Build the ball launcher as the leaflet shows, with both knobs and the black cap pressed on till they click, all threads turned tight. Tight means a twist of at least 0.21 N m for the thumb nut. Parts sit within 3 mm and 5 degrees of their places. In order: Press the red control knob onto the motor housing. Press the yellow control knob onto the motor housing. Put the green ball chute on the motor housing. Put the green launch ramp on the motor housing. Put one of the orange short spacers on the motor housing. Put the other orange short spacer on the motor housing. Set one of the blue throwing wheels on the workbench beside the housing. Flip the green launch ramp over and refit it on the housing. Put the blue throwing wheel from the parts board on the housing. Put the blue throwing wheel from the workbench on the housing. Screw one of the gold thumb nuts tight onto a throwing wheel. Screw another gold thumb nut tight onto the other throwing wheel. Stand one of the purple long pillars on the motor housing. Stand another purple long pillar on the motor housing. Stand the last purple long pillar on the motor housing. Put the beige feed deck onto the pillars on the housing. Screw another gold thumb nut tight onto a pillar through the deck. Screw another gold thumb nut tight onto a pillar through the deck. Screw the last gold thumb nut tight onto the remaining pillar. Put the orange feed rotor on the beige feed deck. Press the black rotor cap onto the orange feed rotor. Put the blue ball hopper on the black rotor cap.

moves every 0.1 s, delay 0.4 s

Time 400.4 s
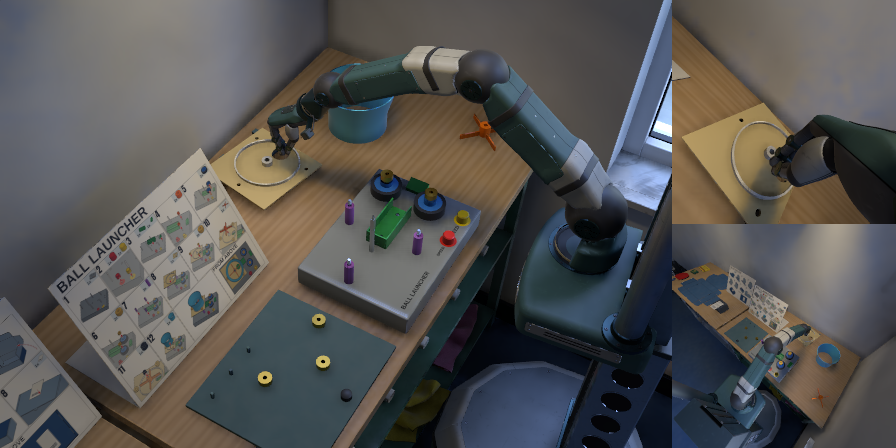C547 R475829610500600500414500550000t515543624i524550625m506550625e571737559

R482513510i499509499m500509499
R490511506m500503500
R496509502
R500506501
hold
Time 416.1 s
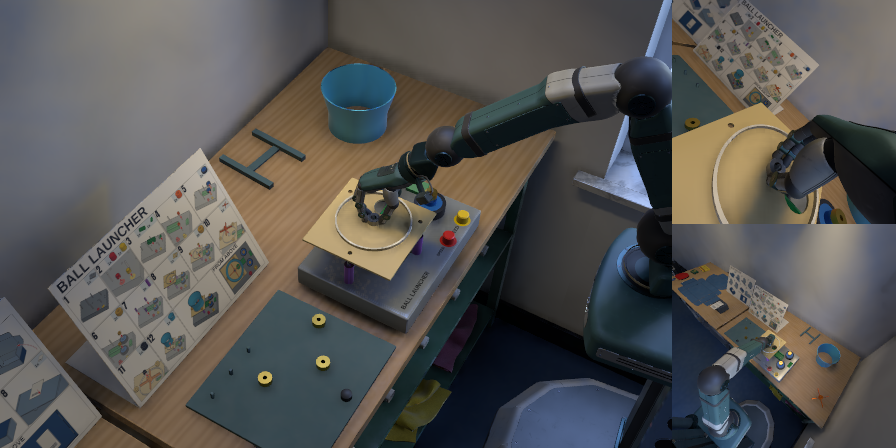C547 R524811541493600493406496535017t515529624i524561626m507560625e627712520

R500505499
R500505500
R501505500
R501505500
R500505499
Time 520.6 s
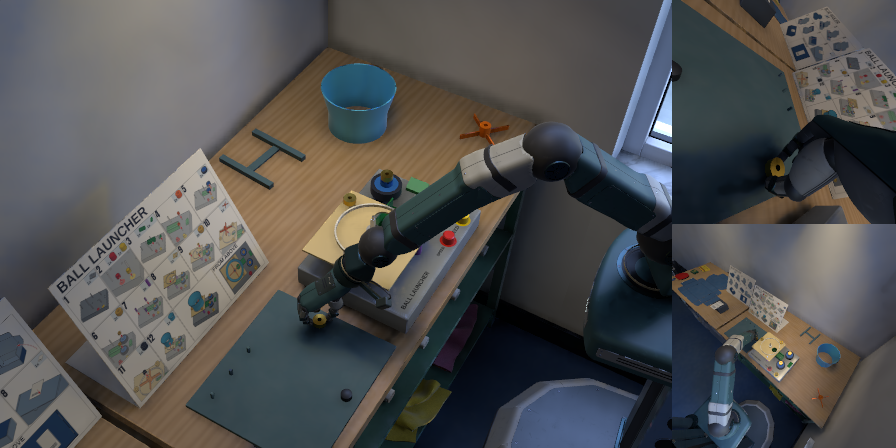C547 R496844501496599515403500475014t515525624i515564625m507543573e594736508

R517450514500502500500t501510498i502490497m500500497
R523454518500503500500t501511498i502489497m500500497
R530461523500504500500t501513497i502488496m500500497
R535468528500505499500m500500497
R539476531500506499500m500501498
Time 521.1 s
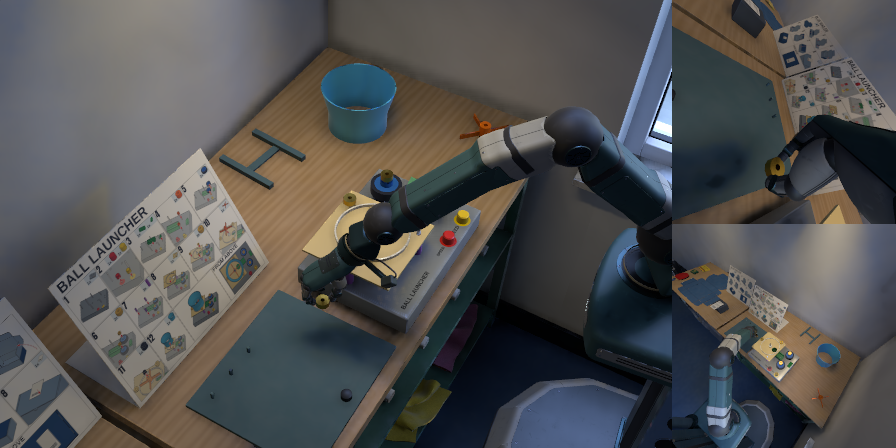C547 R499827503496599515403500476013t515526624i515563625m507543568e602727509

R541483533500507500500t501513497
R543490535500507500500m500501499
R543496536500508499500
R543502536500508499500
R543506536500509499500
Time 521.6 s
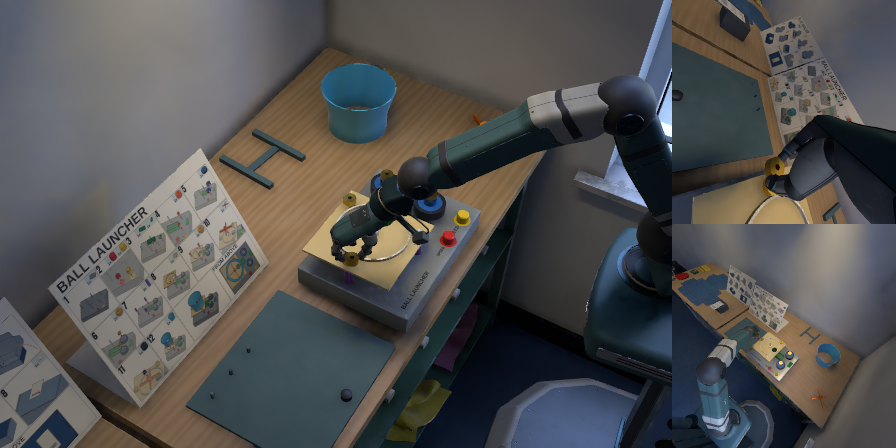C547 R514809515497599515401499483012t515526624i516563625m507544564e621714513

R539509533500508499500
R533511528500507499500
R524514522500506499500
R517514516500504500500
R509512509
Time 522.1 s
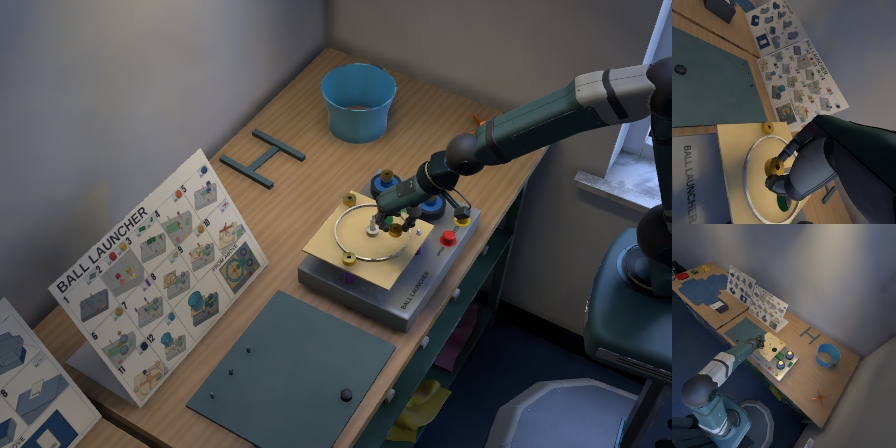C547 R536807531498599515400499497013t515526624i516563625m507545563e639708515

R504509504
R500505502
hold
R500500501500500500500
hold
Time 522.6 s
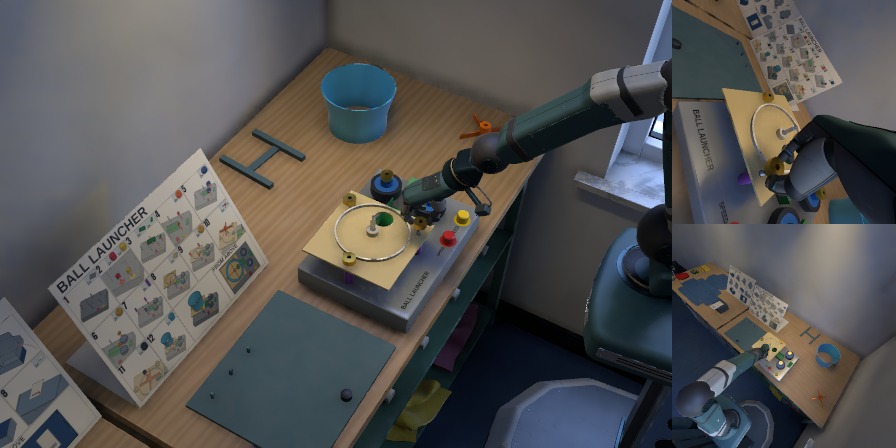C547 R547813540500599516400499506013t515526624i516563625m507545563e644707516

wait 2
R499501501499501499500
R499503502499501498500
R499505502
R499506501500500499500
R500506500
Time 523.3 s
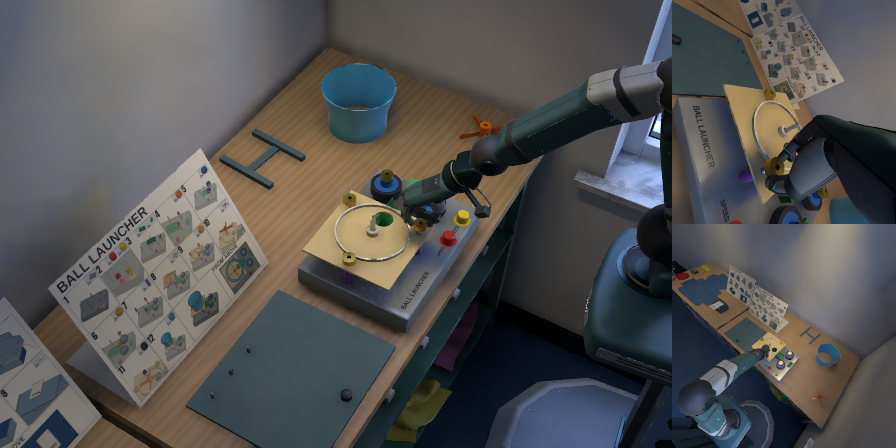C547 R547814541500599516400499506013t515526624i516563625m507545563e643707516

R500505500
R500503500
hold
hold
R502501500t501507499i501494499
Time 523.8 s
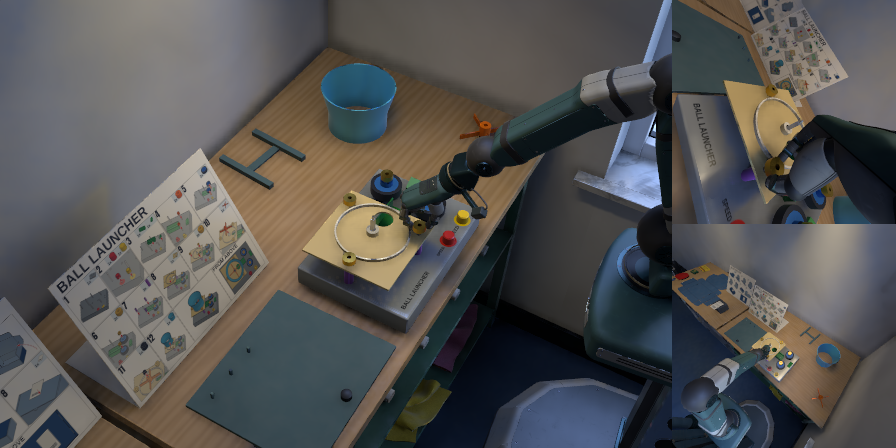C547 R547817541503599515400502507013t515526624i516563625m507545563e640708517

R503501500499501500500t500501500i500501500
R503501500497505500500t500498500i500502500
R502501501494509501500t500495500i500503500
R501500502492512502500t500494500i500502500
R500500502492513502500t500497500
R500499502493511502500
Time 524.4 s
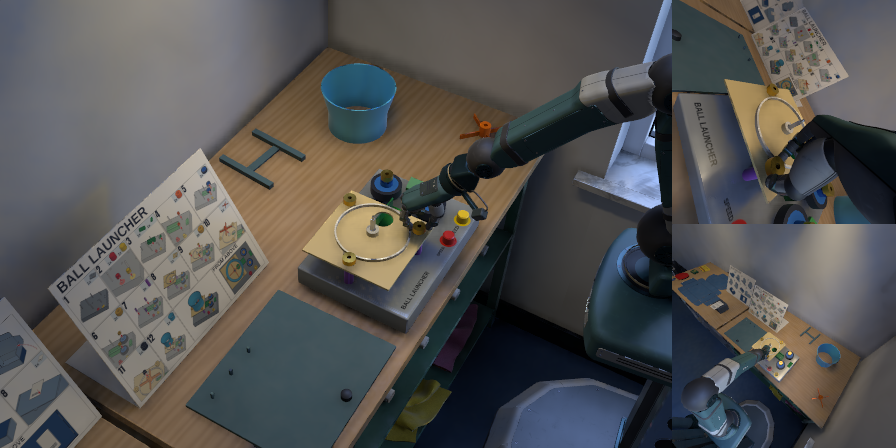C547 R547817541502599515400501507013t515527624i515565626m507545563e640708517

R500500501495507502500i500503500m500499504
R501500501498504501500m500498507
Rt500501500m499499509
R500500501500500500500
Rm499501504
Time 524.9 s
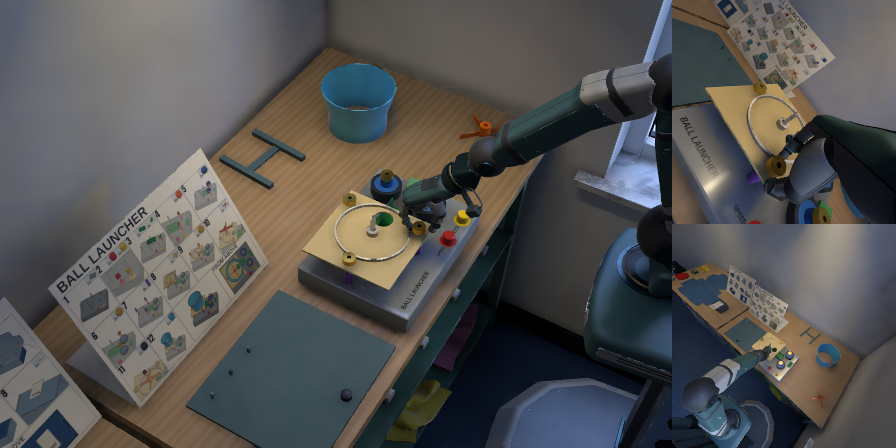C547 R548818541501600502403501526020t515521624i515568626m507545563e640708518

Rt500505500i500494500m500501503
Rt500505500m500500502
Rt500505500i500494500
Rt500504500i500494500
Rt500501500i500497499
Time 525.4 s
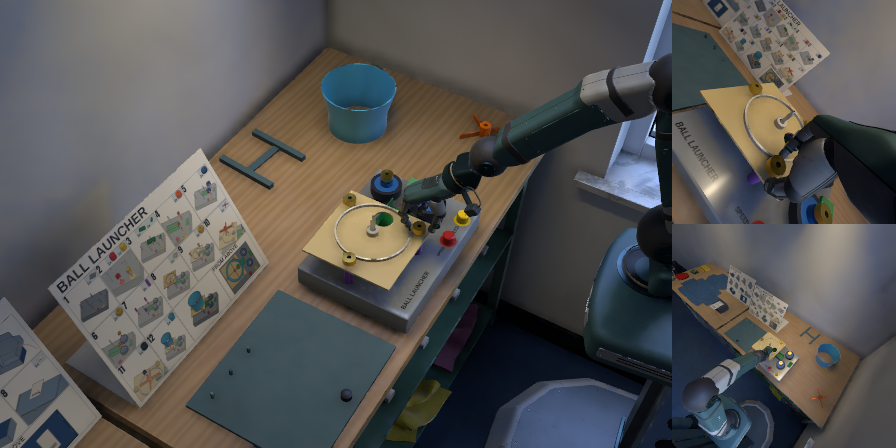C547 R548818542500600500404500529020t515522624i515571626m506543572e640708518

Rt500506499i501492498m500500499
Rt501511497i502488496m500500497
Rt501513496i502487496
Rt501514496i502486496m500500497
R500499499m500500497
Rm500500497
Rm500500497
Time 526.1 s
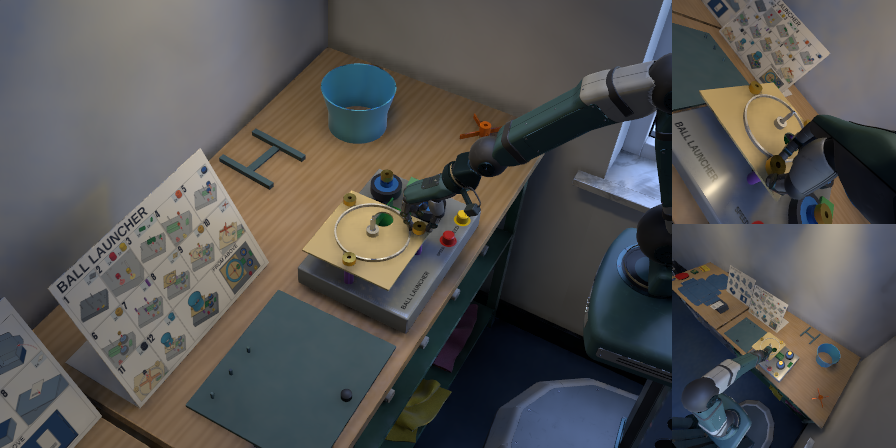C547 R548818542500600500404500529011t515528624i515564625m506543572e640708518

hold
Rm500500497
hold
Rm500500497
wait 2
Rm500501498
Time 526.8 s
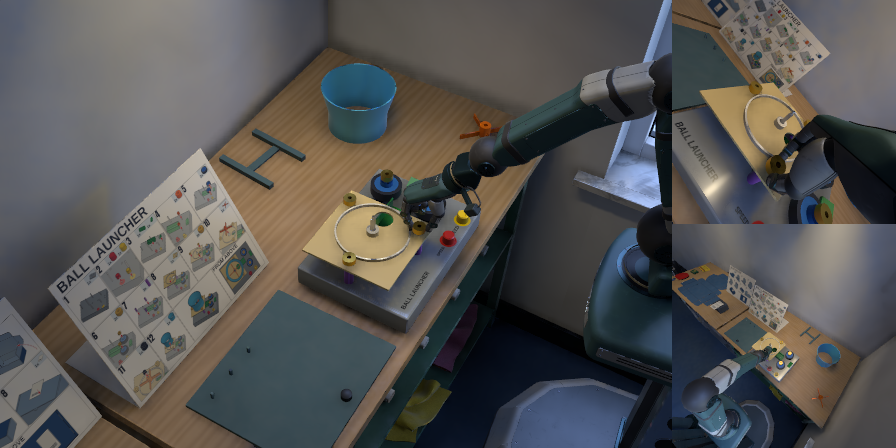C547 R548818542500600500404500529011t515528624i515564626m506544567e640708518

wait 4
Rt501507498i501493498m500500501
Rt500496500i500504500m500500502
Rt498495500i502505500m500500503
Rt493497500i507503500m500500503
Rt487502500i512498500
Rt486507500i514493500m500500502
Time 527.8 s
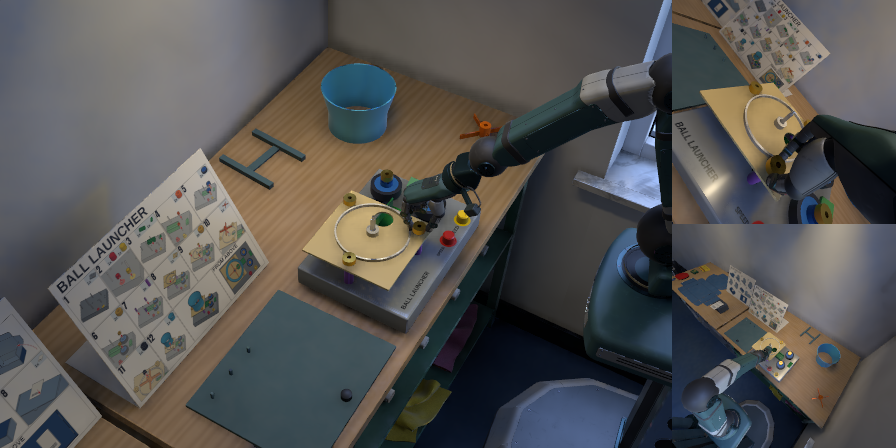C547 R548818541500600500404500529012t515528624i515565626m506545563e640708518

Rt490508500i509492500
Rt499510500i502491499m500500502
Rt507513499i495488497
Rt511514498i492485495
Rt511508499i493488496
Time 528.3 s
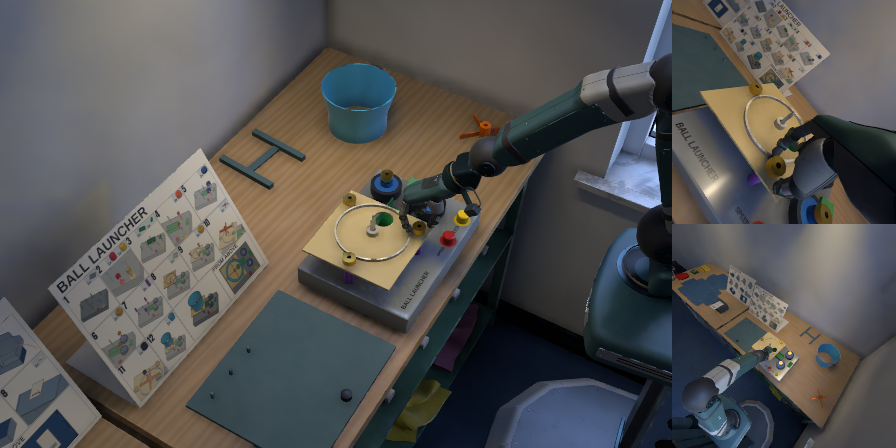C547 R548818541500600500404500529011t501528624i530564626m506545567e640708518

hold
Rt510507499i494489496
Rt510508499m500500501
hold
Rt510509499
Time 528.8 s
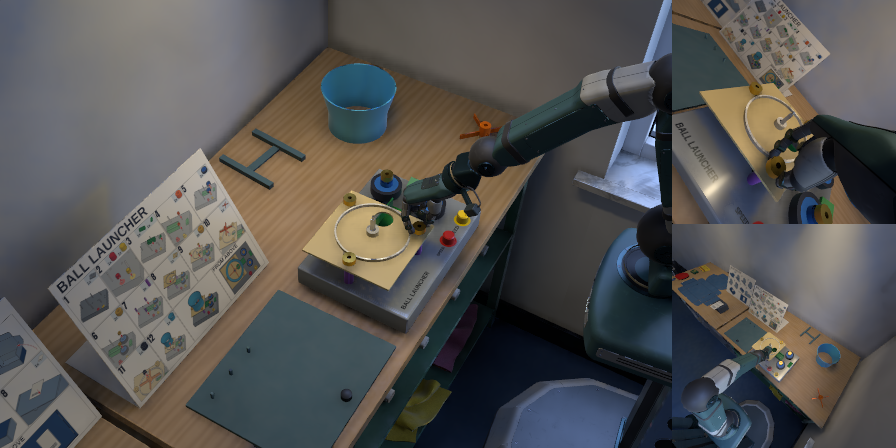C547 R547818541500600500404500529002t503535624i529560626m506545568e640708518

Ri495489496
Rt510509498
hold
Rt506511498
Rt501504499i499495498
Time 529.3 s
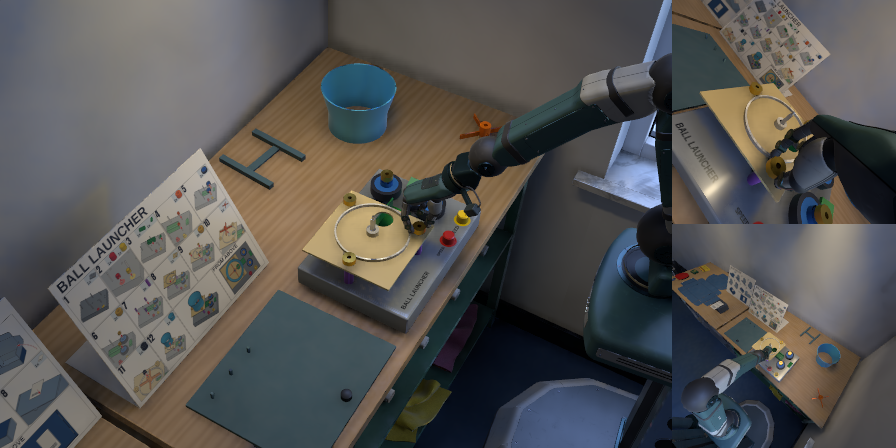C547 R547818541500600500404500529004t504533625i528560626m506545569e640708518

Rt497497500i503501500
Rt497495500i502503500
Rt501494500i498504500
Rt507494500i492505500
Rt512495500i489504500
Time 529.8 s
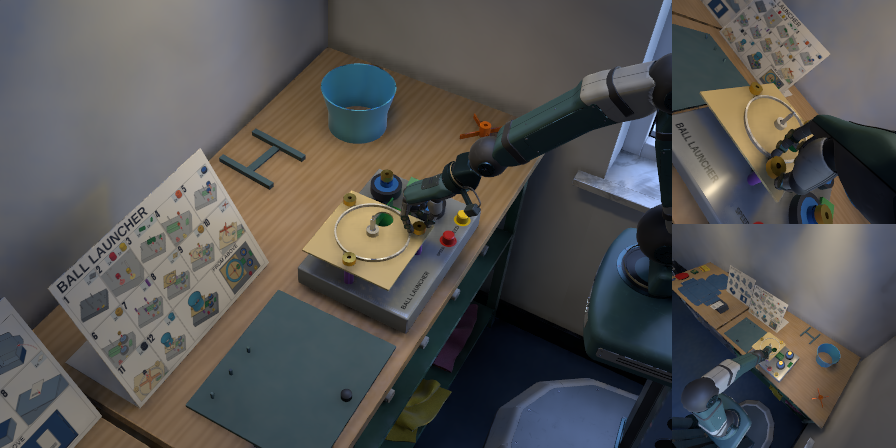C547 R547818541500600500404500529006t503533624i527562626m506545569e640708518

Rt501500500i499500500
Rt500501500i500501500m500500501
Rt505499500i496502499m500499505
hold
hold
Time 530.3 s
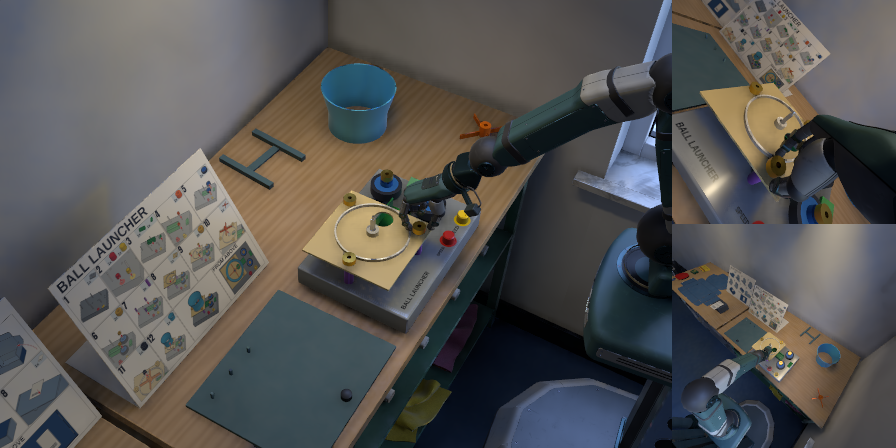C547 R548818541500600500404500529016t510525624i520568626m506545569e640708518

Ri498500500
R499500500
R495499497500499500500
R490498494500498500500
R485498489500496500500
R487499485500496501500
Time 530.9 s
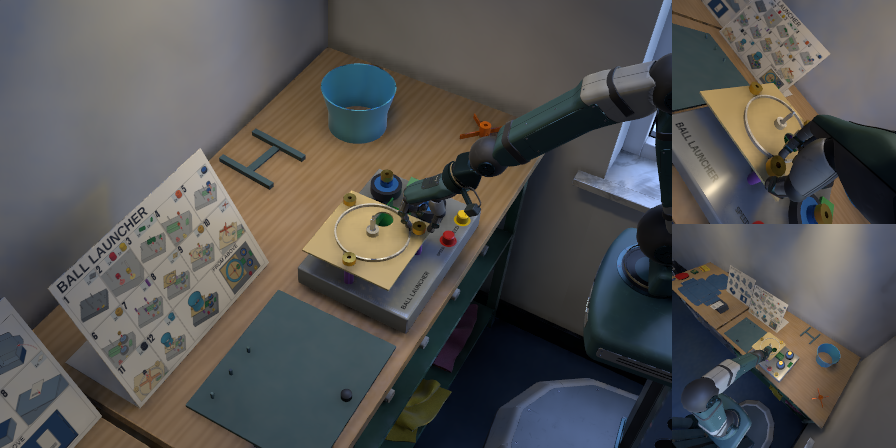C547 R548818541500600500404500529018t515524624i516570625m506544574e640708518

R507499484500497501500t501505500
R526499490
R523499506500503500500t500501500
R509500521500506500500
R506501529500508499500
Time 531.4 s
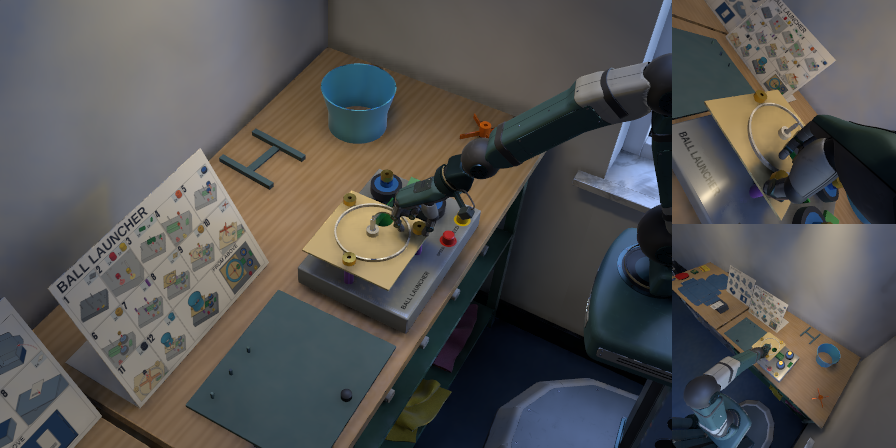C547 R543817537500600500403500524021t515520625i515570625m506543574e638708517

R512501531500508499500
R497500527i499495499
R476501517
R477503498500497500500i500499500
R491501479500494500500
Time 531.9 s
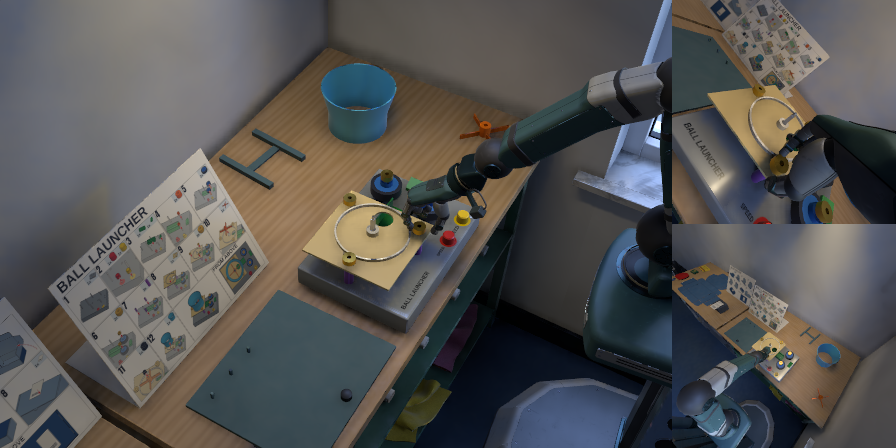C547 R550817541500600500404500530020t515524625i516574626m506544574e643707517

R493498469500492501500
R490499469500493500500t504500500
R505499476500495500500t507505500
R524499487500499500500t506508499
R523498505500503501500t501503500
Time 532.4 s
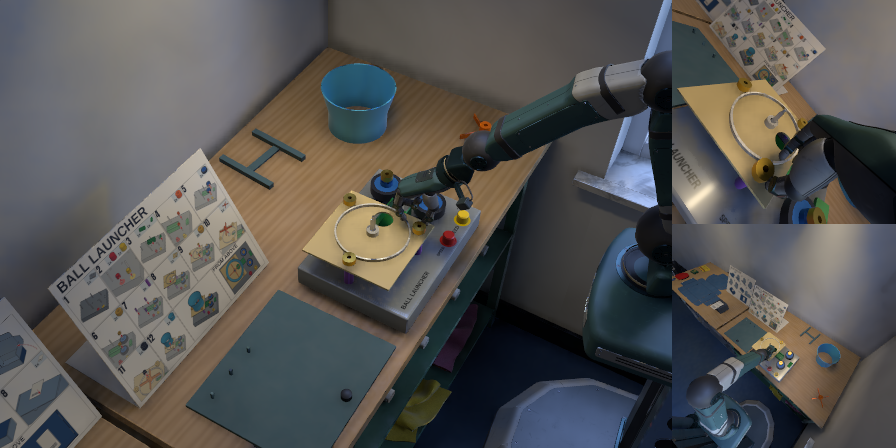C547 R545817545500600500405500530018t512524624i515569625m506544574e638708519

R509499520499506500500
R506501529499508499500t498500500i499500500
R511501531500508499500i499497499
R497501527500505500500i499495499
R476501517
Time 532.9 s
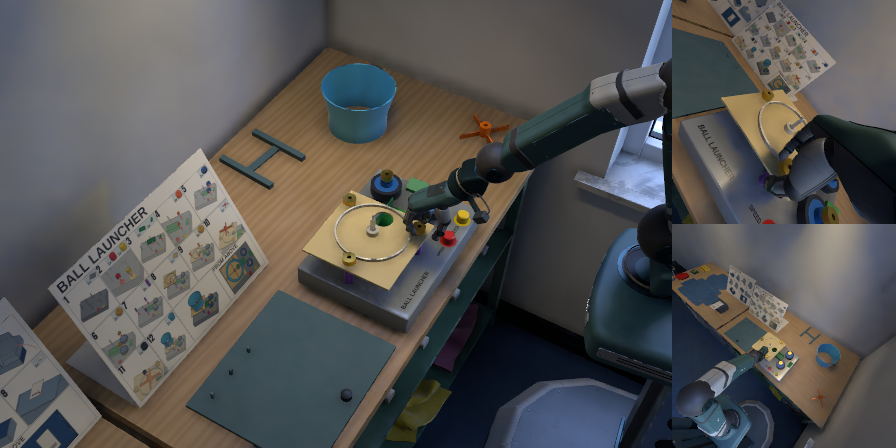C547 R550817536499600500403499525017t517524624i516570626m506544574e644707516

R477502498500497500500i500499500
R491500479500494500500
R493498469500492501500
R490499469500493500500t505500500
R505500476500495500500t508505500
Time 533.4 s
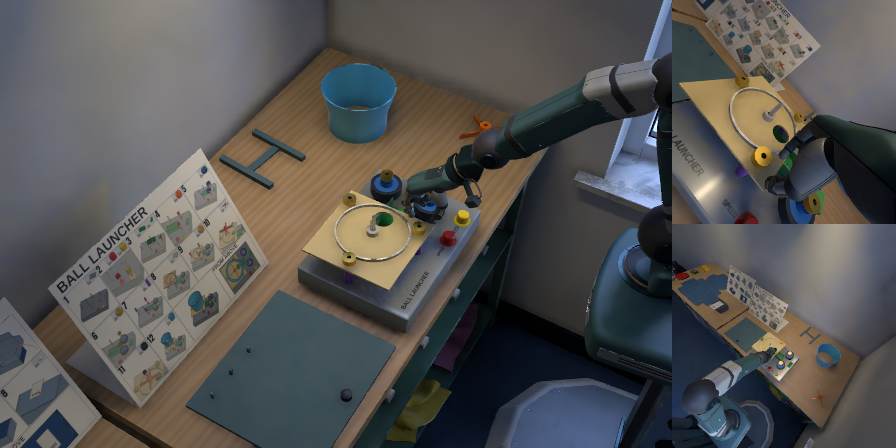C547 R547817548500600500406500534017t515524624i515570625m506544574e639708519

R524499487t506508499
R523498505500503501500t501503500
R509499521499506500500t499500500
R506502529499508499500
R512502531500508499500
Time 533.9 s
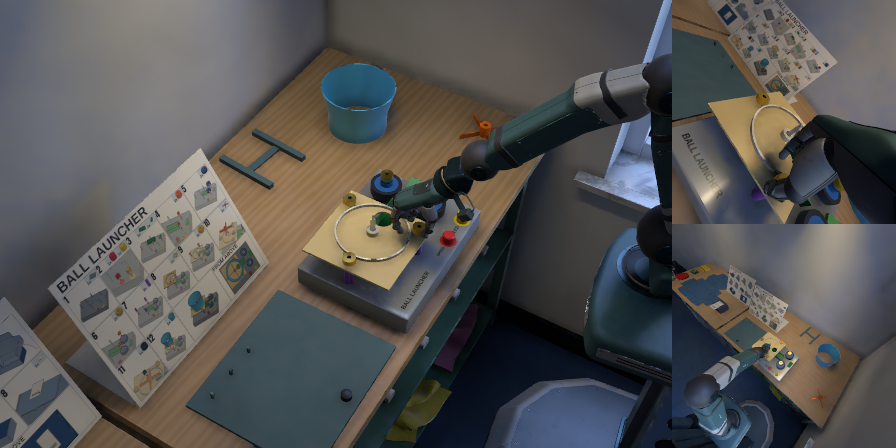C547 R544818536501600500403501523020t515522625i515570625m506544574e639708517

R497500526500505500500i499495499
R476500517
R477502498500497500500
R491501479500494500500i500500501
R493498469500492501500
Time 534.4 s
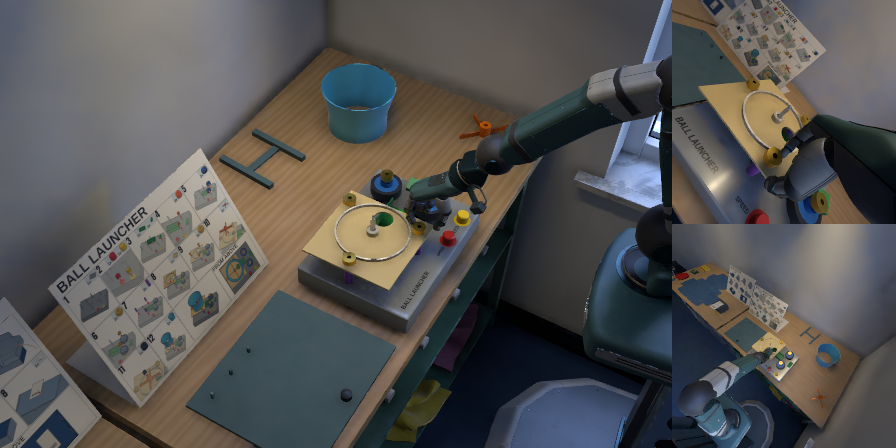C547 R552817544500600500405500532018t515524624i515571626m506544574e644707517

R489499469500493501500
R505499476500495500500t506505500
R524499487500499500500t505508499i500500499
R524498505500503500500t501503499
R509500521500506500500t500501500
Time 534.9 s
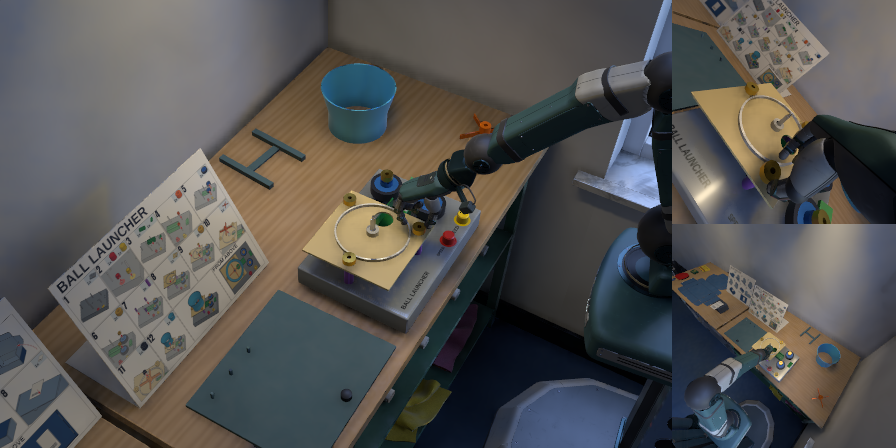C547 R545817541500600500404500527023t510519625i515570626m506544574e638708518

R506501529500508499500
R511501531500508500500i499496500
R497500526500505500500
R476501517
R477502498500498499500
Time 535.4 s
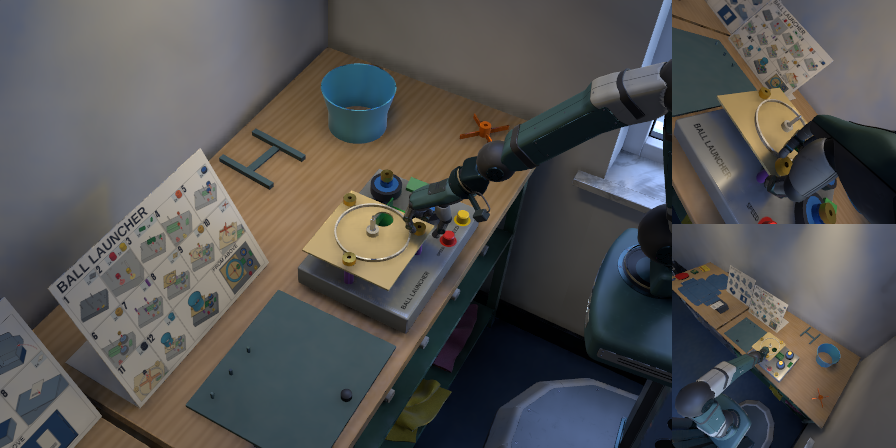C547 R549817538500600500404499527019t516525624i516573626m506544574e643707516

R491501479500494500500
R493498469500492501500
R490499469500492501500t504500500
R505499475t507505500
R524498487t505508499
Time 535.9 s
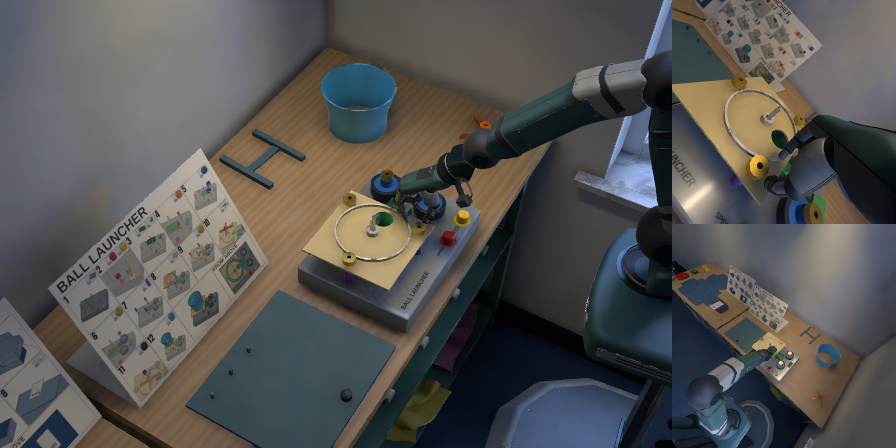C547 R545818547501600500406501533017t516524625i515569626m506544574e638708519

R523498505500503500500t502503500
R509500521500506500500t500501500
R506502529500508499500t499500500
R512502531500508499500t499499500
R497500526i499495499
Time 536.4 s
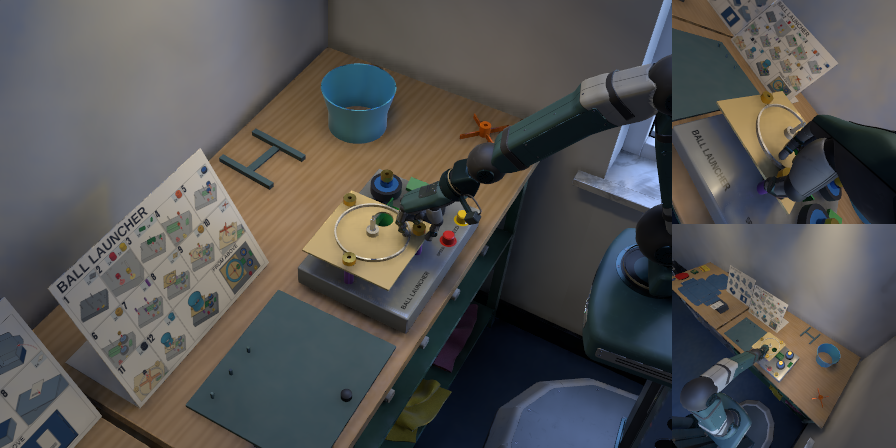C547 R548817535500600500403500523018t516524625i515569626m506544574e642707516

R476501517500502500500
R477502498500498499500i500500499
R491501480500494500500
R493498469500492501500i500501500
R490499469500493501500
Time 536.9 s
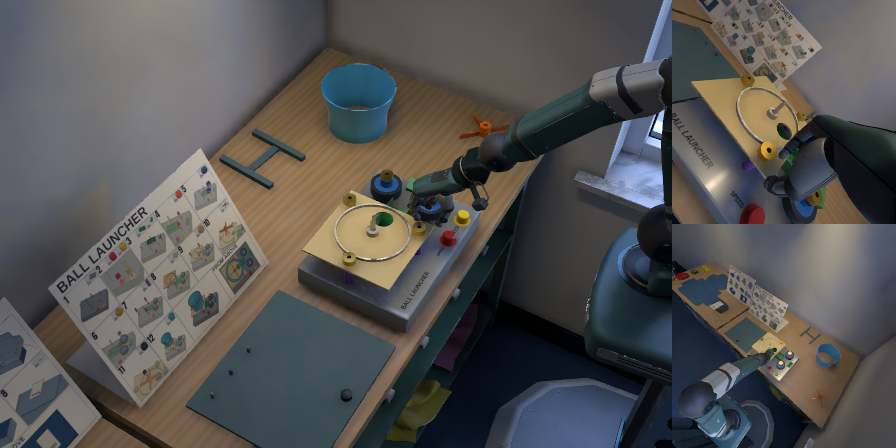C547 R551817546500600500406500533018t516524625i515570626m506544574e642707518

R505499475500495500500t507505500
R524498487500499500500t505508499
R523498505500503500500t501503499
R509500521500506500500t499501500
R506502529500508500500
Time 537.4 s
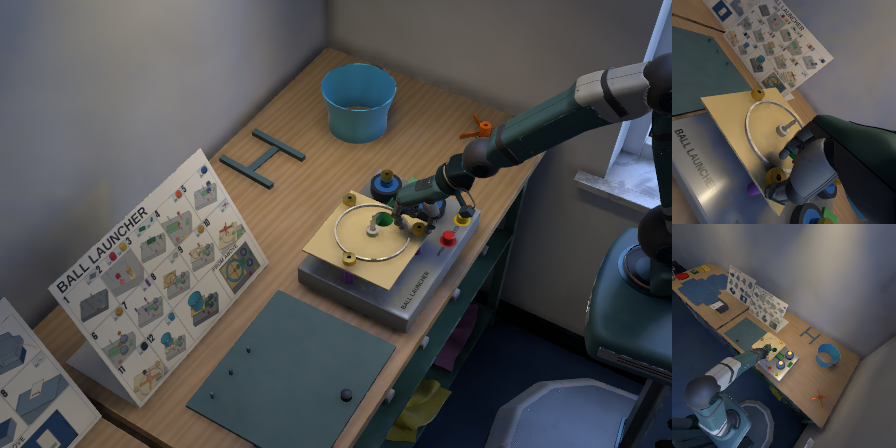C547 R543818538500600500403500525024t512517625i515570625m506544574e637708518

R512502530500508499500t499499500i499497500
R496500526500505500500i500495500
R476501517i500497500
R477503498500498499500i500499500
R491501479500494500500
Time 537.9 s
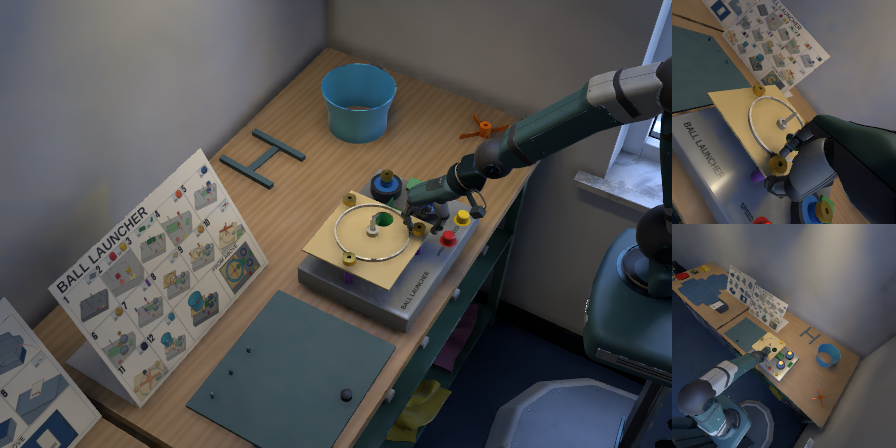C547 R550817541500600500404500530019t516524624i515574626m506544574e643707517

R493498469500492501500
R486499470500492500500
R485499481t507506500
Rt505509500
Rt502505500
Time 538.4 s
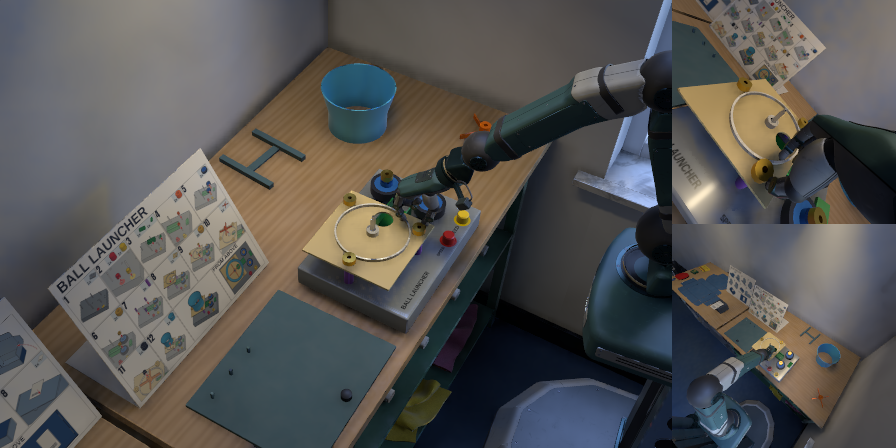C547 R545818544500600500405500530018t511523624i515569626m506544574e638708519

R501500498500500501500t500501500
Rt499499500
hold
R503500500t499499500
R516499498
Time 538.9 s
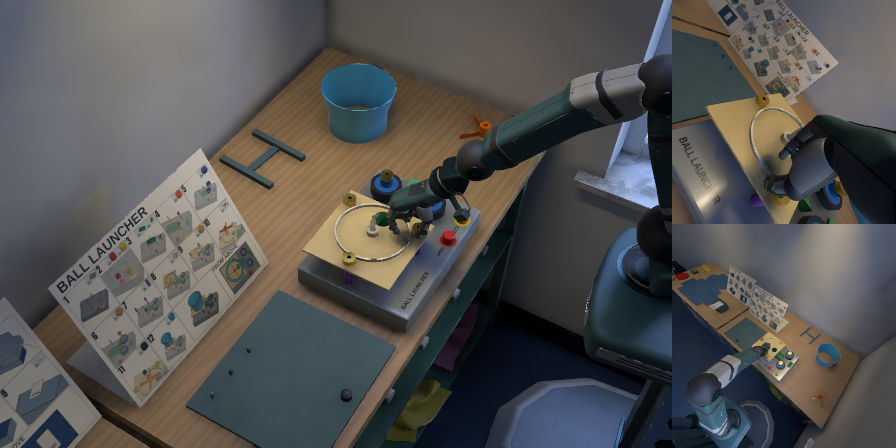C547 R541817537500600500403500523016t516525624i515569626m506544574e636709518

R526499499500501500500
R522498509500504500500
R513499520500506500500
R512501526500507499500
R516501525500507499500
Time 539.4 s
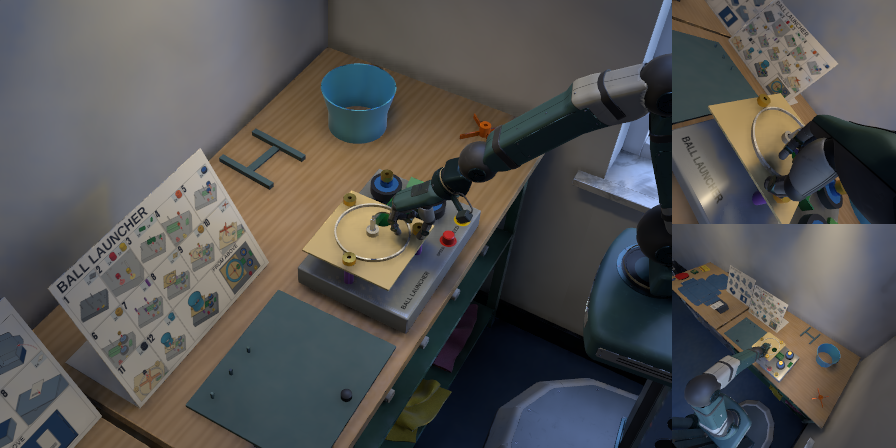C547 R543818536500600500403500523017t515524624i515569626m506544574e638708517

R501501521i500495499
R482501513
R479502496500497500500i500499500
R487501481500494500500
R488499473500492500500
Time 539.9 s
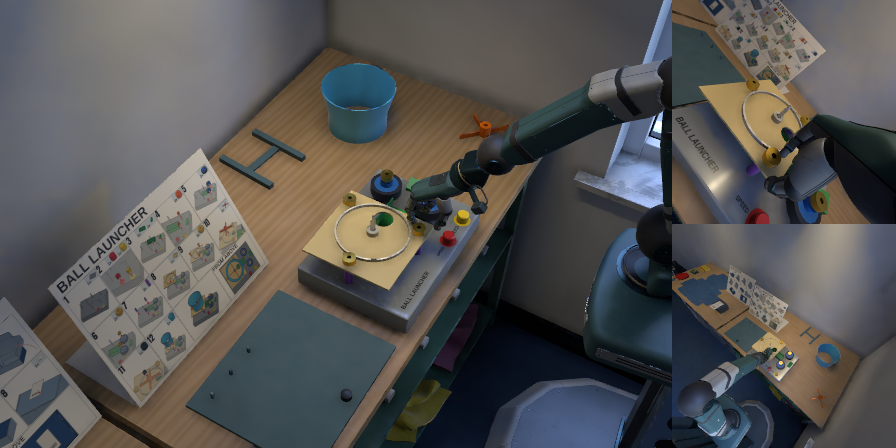C547 R552817544500600500405500532019t515524624i515572626m506544574e644707517

R485499474500493500500
R500500482t503504500
R518499492t503507499
R521498506500503501500t501503500
R513499518500506500500
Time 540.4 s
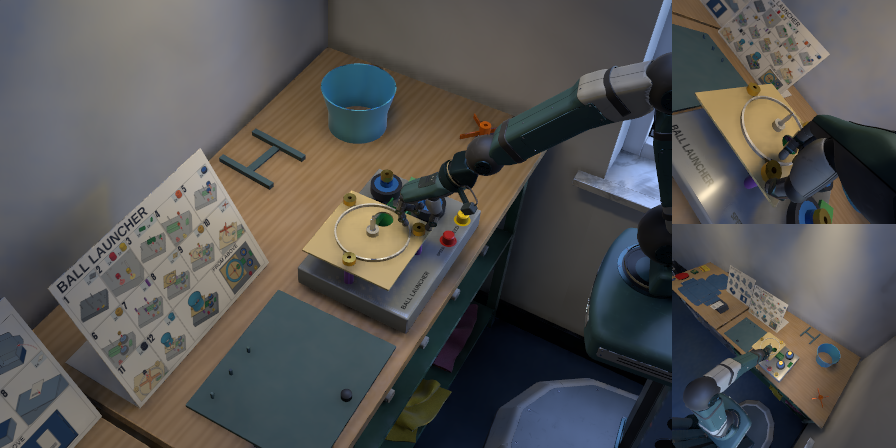C547 R545817541500600500404500527021t512520625i515569626m506544574e638708518

R512501525500507500500t500499500
R515501525500507499500
R502501520
R482501512
R479502496500497500500
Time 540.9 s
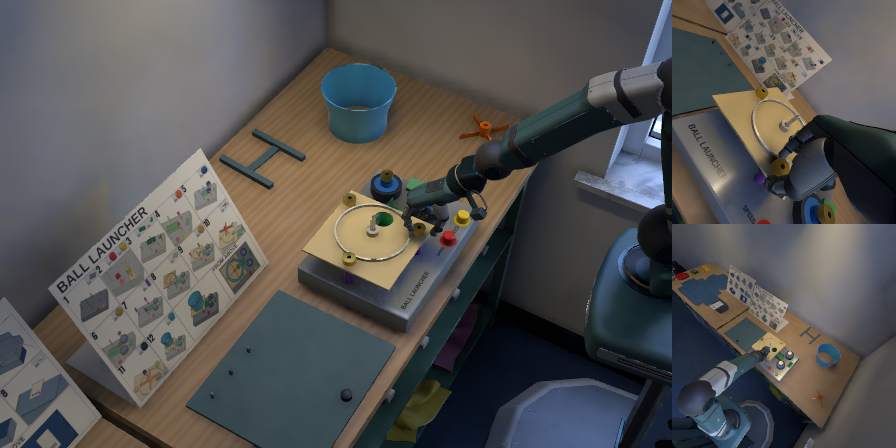C547 R549817539499600500404499528018t516525625i516572626m506544574e643707517

R487501481500494500500
R488499473500493500500
R485500474500493500500
R500500482t503504500
R518499492500500501500t502506500
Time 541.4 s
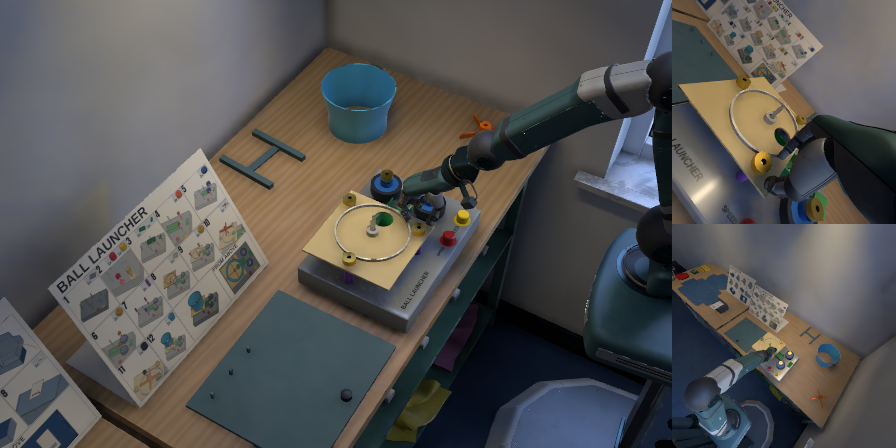C547 R547818546500600500405500532018t516524624i515570626m506544574e639708519

R521498506500503501500
R513499518500505500500t500501500
R512501525500507499500t500499500
R516501525500507499500t499499500
R502501521500505500500
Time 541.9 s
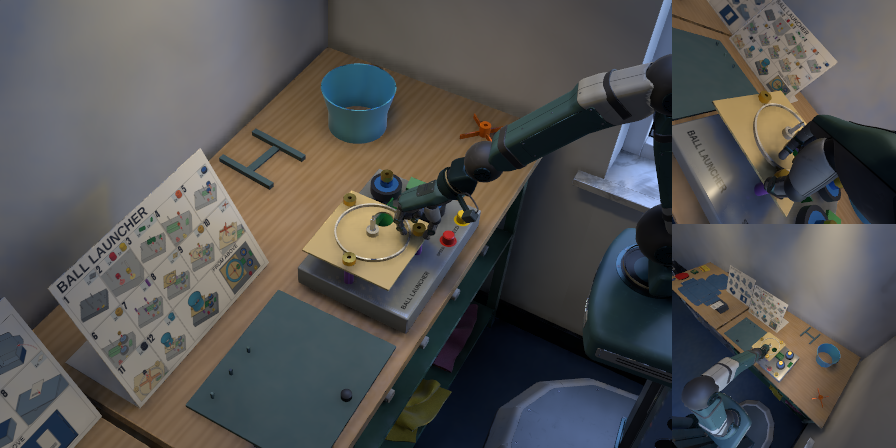C547 R546817536500600500403500524018t516524625i515569626m506544574e641707517

R482501512500501500500
R478502496500497499500
R487501481500494500500
R488499473500493501500
R486500474500493501500
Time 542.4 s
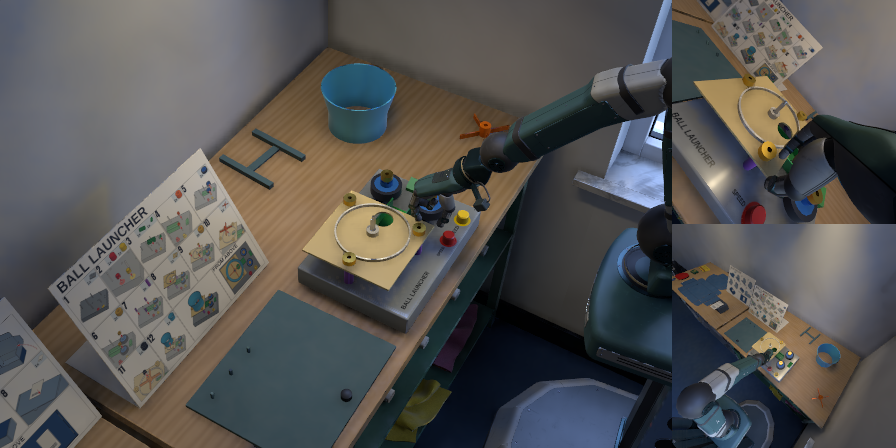C547 R552817546500600500406500533018t515524625i515570626m506544574e643707518

R500500482t504504499
R518499492500500500500t504507499
R521498506499503500500t502503500
R513499518500506500500t500501500
R512501525500507500500t499499500
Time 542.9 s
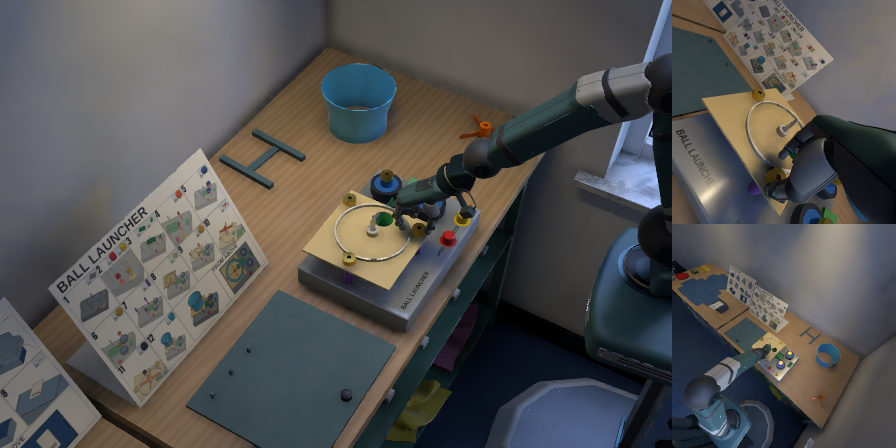C547 R544817538500600500403500525023t513519625i515569626m506544574e638708518

R516501525500507499500
R502501521
R482502512
R479503496500497500500
R487501481500494500500
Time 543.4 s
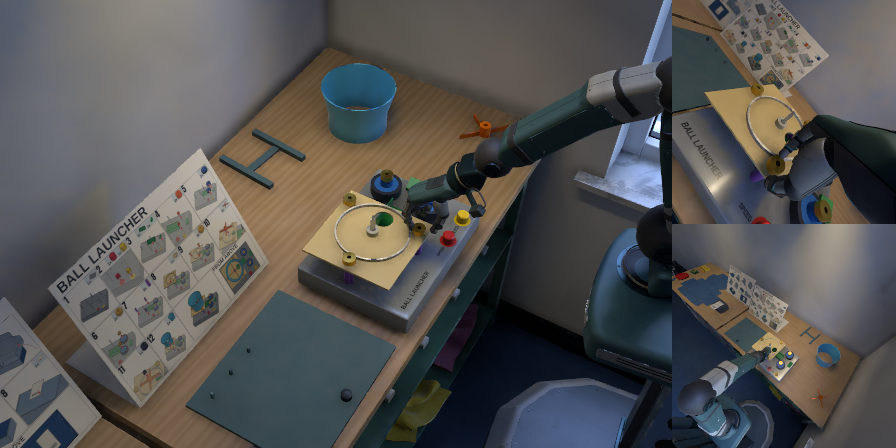C547 R550817542499600500405499530018t516525624i515573626m506544574e643707517

R487498473500493501500
R484499475500493500500t501501500
R495501484t504504500
R510500495500500500500t504508500
R516499508500503501500
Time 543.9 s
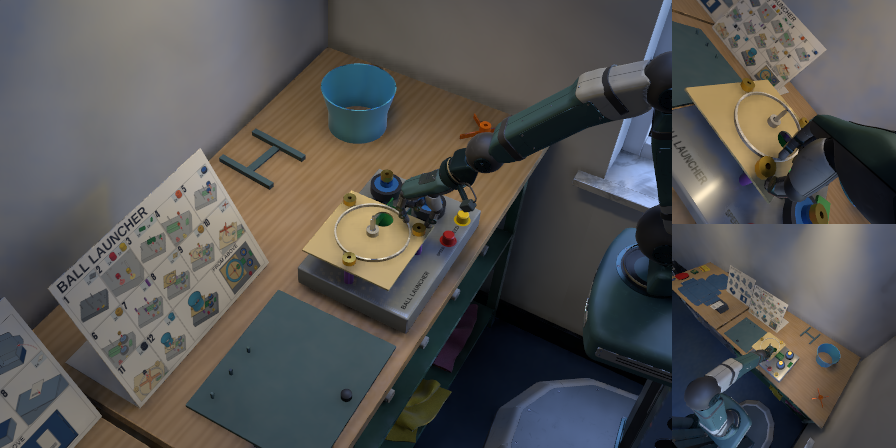C547 R546818543500600500405500530019t514523624i515569626m506544574e639708518

R511500516500505500500t500501500
R503502513
R501503505t499499500
hold
hold
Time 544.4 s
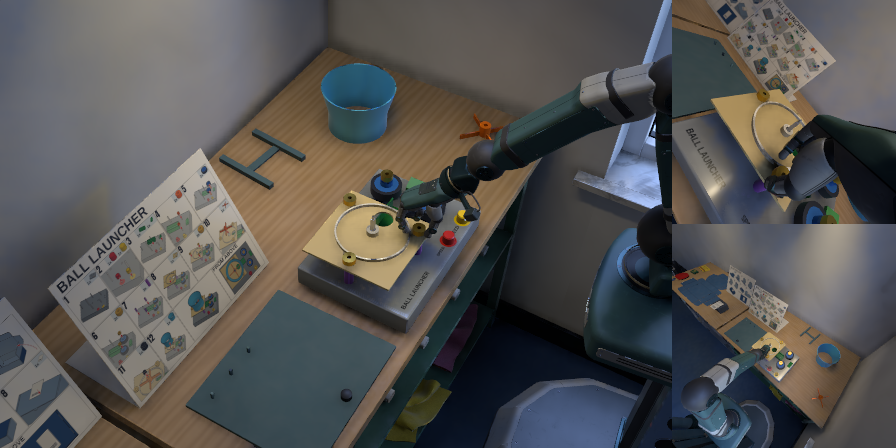C547 R547817538500600500403500526017t516525625i515569626m506544574e640708517

hold
R500500501497505503500t500499500i500501500
R501500502495510507500
R502500502494512509500
R502501502493512510500
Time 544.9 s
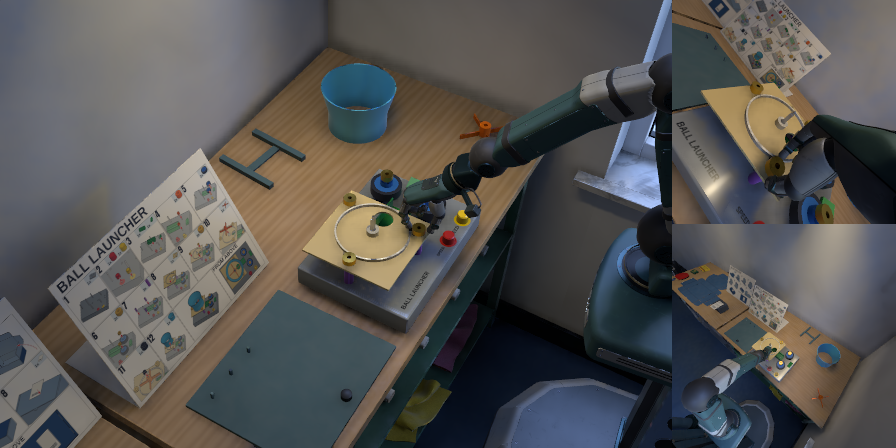C547 R548818541500600500404500528017t515524625i515569626m506544574e640708518

R502502501493512510500
R502502501493511509500
hold
hold
R500501501500500500500
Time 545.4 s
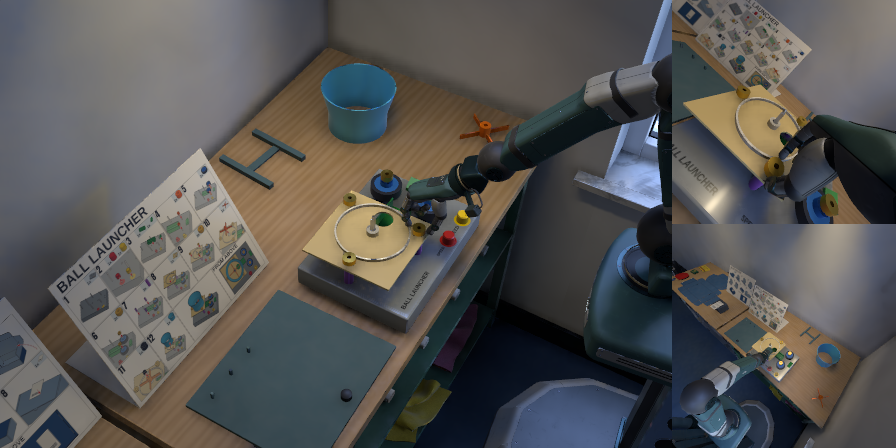C547 R548818542489599493410493543018t515524625i515570626m506544574e642707517

hold
Rt500506500i500494500
hold
Rt500506500i500494500
Rt500500499i500494500
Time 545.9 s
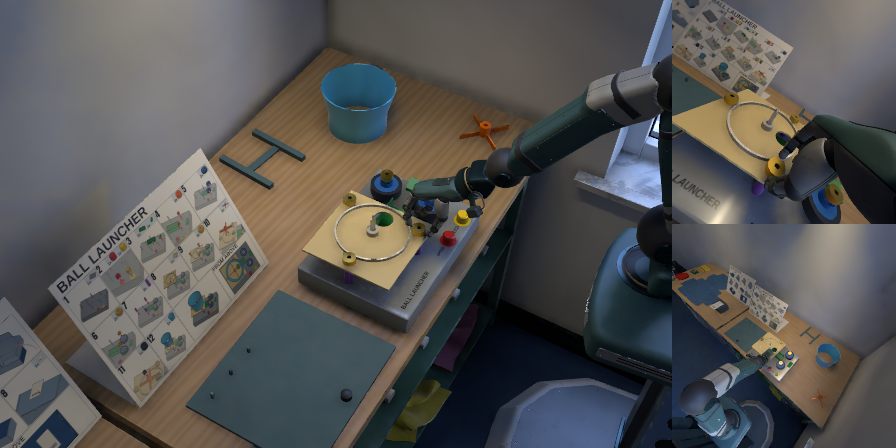C547 R548819542480597488415489552018t515523625i515570626m506544574e642707518

Rt500506499i500495499
R500500500t501512497i501490497m500500497
Rt502519495i503485495
Ri503485495m500500497
Rt502518495i503484495m500500497
